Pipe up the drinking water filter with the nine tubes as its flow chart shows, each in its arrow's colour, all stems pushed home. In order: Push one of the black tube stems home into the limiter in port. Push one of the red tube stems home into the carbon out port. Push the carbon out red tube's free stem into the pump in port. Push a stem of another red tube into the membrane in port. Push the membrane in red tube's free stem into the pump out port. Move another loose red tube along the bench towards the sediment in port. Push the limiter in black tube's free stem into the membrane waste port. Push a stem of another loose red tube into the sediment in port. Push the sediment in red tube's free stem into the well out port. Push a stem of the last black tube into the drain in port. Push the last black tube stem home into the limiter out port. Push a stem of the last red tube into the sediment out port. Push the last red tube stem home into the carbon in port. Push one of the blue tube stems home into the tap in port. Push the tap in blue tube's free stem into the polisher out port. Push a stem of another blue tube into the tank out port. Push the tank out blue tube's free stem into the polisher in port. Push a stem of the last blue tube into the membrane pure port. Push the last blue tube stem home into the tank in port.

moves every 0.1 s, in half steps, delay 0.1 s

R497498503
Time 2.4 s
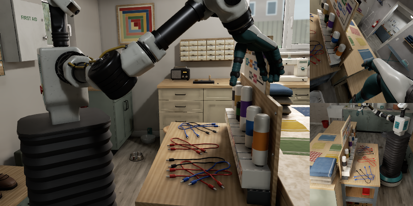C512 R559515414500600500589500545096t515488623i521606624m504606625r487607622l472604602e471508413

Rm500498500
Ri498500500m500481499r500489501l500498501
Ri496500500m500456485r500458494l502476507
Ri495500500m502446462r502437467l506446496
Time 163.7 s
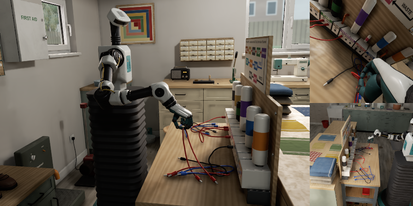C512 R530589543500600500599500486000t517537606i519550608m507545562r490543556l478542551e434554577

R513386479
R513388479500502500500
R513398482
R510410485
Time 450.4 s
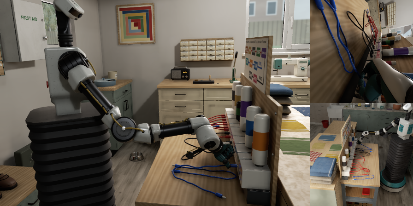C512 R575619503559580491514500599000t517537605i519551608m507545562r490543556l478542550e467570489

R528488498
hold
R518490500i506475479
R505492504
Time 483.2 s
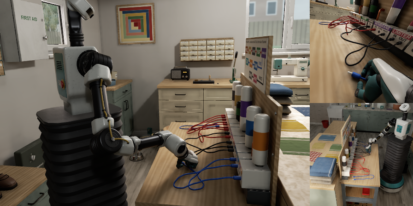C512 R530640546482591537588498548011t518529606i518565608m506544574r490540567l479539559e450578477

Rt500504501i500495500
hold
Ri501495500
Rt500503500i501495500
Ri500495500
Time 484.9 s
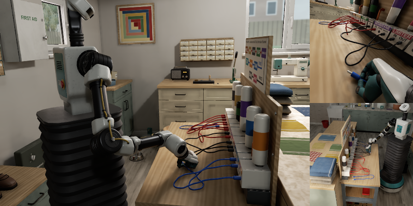C512 R530640546482591537588498548000t518535605i520550607m506544572r490540564l479539557e450579477

Rt503524484i506477480m500500497r500500497l501501498
Rt503525483m500500497r500500497l500500498
Rt503526482i506476478m500500497l500500498
Rm500500497r500501497l500500498
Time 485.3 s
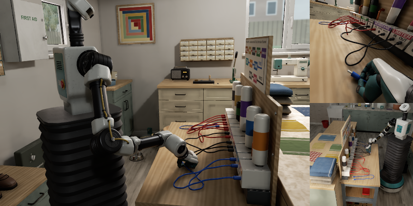C512 R530640546482591537588498548000t518536605i519550607m506544568r490540560l479540554e450579477

Rm500500497l500501498
Ri506475477m500500497r500501498
Rm500501498r500501498l500501499
R499490502l500501499
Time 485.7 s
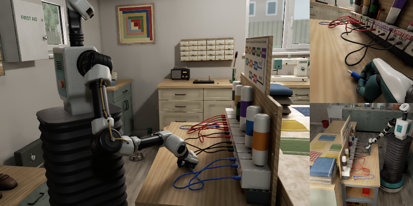C512 R530640546482591537588498548000t518536605i519550607m507544564r490541557l479541552e450578477

R499470502m500501499r500501499
R503446497498506499500t503525482i506476478r499502499
R506428487496518499500t502521486i505478482m500501498l500501499
R509426474493534499500t502518490i504482486m500501498r500501498
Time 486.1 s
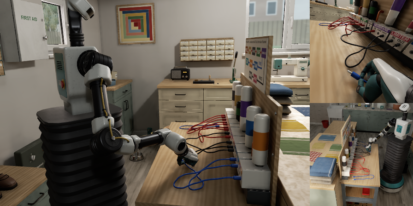C512 R530636545482591537588498547000t518536606i519550608m507545563r490542556l478542551e450576474

R511436465491550498500t501514493i503485490r500501498l500501499
R515450458488560498500t502516491i504483487r500501500
R519458453488564498500t502519488i505481484m500499501l500500501
R522462450490566499500t502522485i505479481r500500501
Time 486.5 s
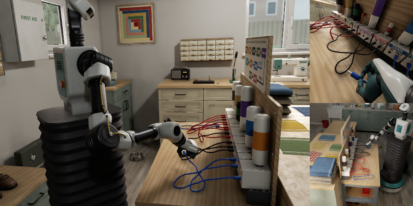C512 R533624538493593535598499520000t518535606i519550608m507546561r490544554l478543550e448571467

R521468447492566501500t503525483i506477479l501499501
R523472446493568502500t503527481i506476477m500500501
R524476444496566502500t504528480i507475476
R527480441499566502500t504527480
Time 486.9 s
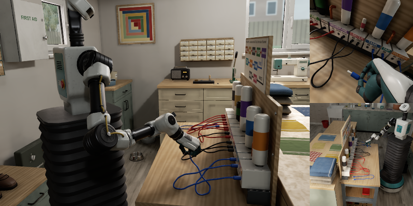C512 R538618528507595530597500478000t518536606i519550608m507545562r490543556l478542551e447571467

R528484440500566500500i507475475
R529486438500566497500t503524483i506477479
R531490439501566496500t502520487i505480483m500501498r500501498l500501499
R532496441500564494500t502516490i504483487
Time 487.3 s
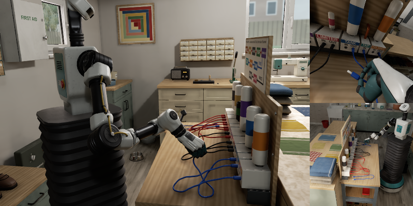C512 R543615516519595524579500439000t518536606i519550608m507545562r490543556l478542551e451572469

R533500439495564493500t501514492i503485489m500500499r500500499
R535506440491564492500m500499501l500499500
R536510442489564491500t502516491i504484488r500500501l500499501
R538516446487562491500t501516491
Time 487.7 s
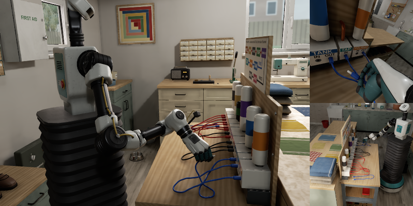C512 R550615504531594512547496412000t518535606i519550608m507545561r490544554l478543550e456576476

R537518447482560493500t501515492i503486489m500500501
R533518455483554496500t502516491i504484488
R530516462484544497500t502519489i505482485l501500500
R525514471487534497500t501515492i503485489
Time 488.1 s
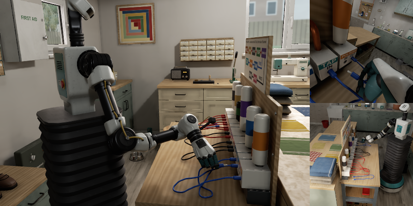C512 R557618493536593490509486401000t518535606i519550608m507545562r490544555l478542551e464582490

R517510480490524499500
R508504488493516499500
R502500494
Rr499499500
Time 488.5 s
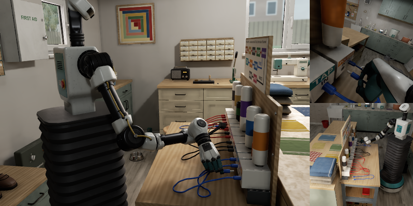C512 R561621488533592478491479403000t518535606i520550608m507545562r490544555l478542550e471582498

hold
hold
hold
hold
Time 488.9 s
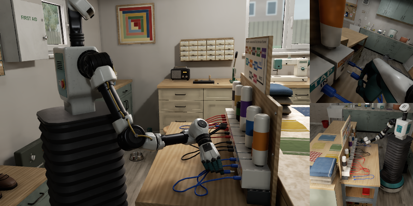C512 R561621487533591477490479403000t518535606i520550608m507545562r489543556l478542550e471582499

R497496500
hold
hold
hold
